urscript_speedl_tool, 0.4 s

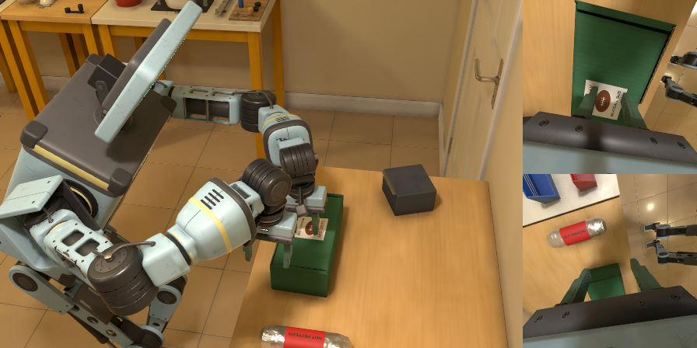R -35 920 844, -4 100 1, -97 -4 25, 71. L 53 1026 1034, 7 100 -2, -97 8 25, 42. Base. Camera 1132, -3 63 77, 100 5 0

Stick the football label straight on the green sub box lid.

speedl(in_tool([0.000, 0.000, 0.000, 0.00, 0.00, 0.00]), a=5) # right
rq_move(91) # right
speedl(in_tool([0.003, -0.004, 0.020, -0.21, -0.01, 0.00]), a=5) # left
rq_move(157) # left
set_base([0.000, 0.000, 0.000])
